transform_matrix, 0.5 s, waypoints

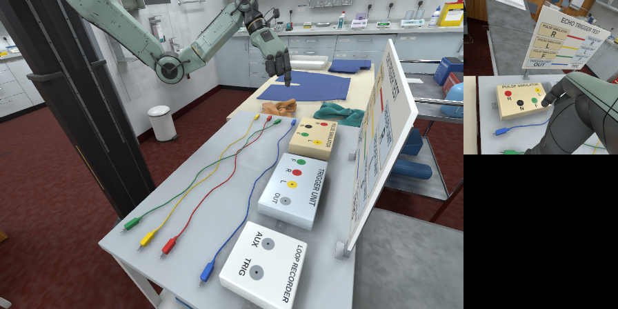R 651 295 198, 12 17 -98, 74 -67 -2, 67, tips 20 -4 149, 20 111 151, 8 53 90, -13 49 80. Base. Camera 883 -455 433, -42 69 -59, 88 47 -8
matrix: 0.659 0.742 0.122 0.651 0.724 -0.670 0.166 0.295 0.204 -0.021 -0.979 0.198; gripper: 0.067; thumb: 0.020 -0.004 0.149; index: 0.020 0.111 0.151; middle: 0.008 0.053 0.090; ring: -0.013 0.049 0.080
base: 0.000 0.000 0.000

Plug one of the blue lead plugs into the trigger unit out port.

matrix: 0.446 0.857 0.256 0.656 0.725 -0.514 0.458 0.294 0.524 -0.019 -0.851 0.128; gripper: 0.040; thumb: 0.020 0.017 0.149; index: 0.020 0.096 0.150; ring: -0.013 0.049 0.081
base: 0.001 0.000 0.000
